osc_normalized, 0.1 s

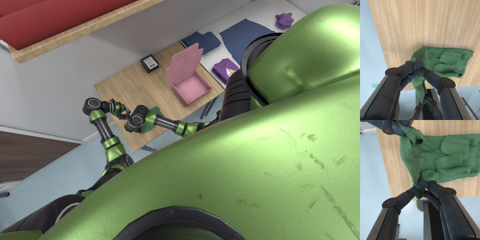R 400 96 919, 16 5 -99, 1 -100 -5, 0, tips 0 -7 146, 12 6 147, -12 7 148. L 518 111 920, -7 -8 -99, -7 -99 8, 0, tips 0 1 145, 12 -1 145, -12 -6 147. Base. Camera 76 -29 1700, 26 -18 -95, -56 -83 0

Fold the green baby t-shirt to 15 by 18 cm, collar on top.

[0.000, -0.063, 0.017, -0.024, 0.005, 0.000, 1.00, 0.000, 0.000, 0.000, 0.000, 0.000, 0.000, 0.000, 0.000, 0.000, 0.001, -0.070, 0.020, 0.014, 0.004, 0.000, 1.00, 0.000, 0.000, 0.000, 0.000, 0.000, 0.000, 0.000, 0.000, 0.000, 0.000, 0.000, 0.000]
